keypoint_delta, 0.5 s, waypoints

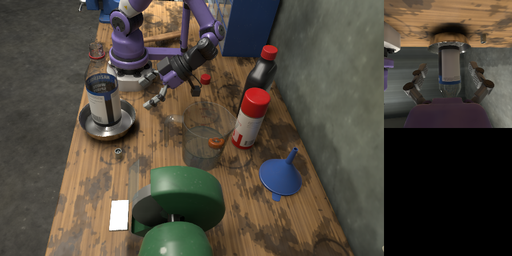R -81 520 592, -75 64 -18, 24 1 -97, 82. Camera 621, 7 73 68, 100 -10 0

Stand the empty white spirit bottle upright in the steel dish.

done
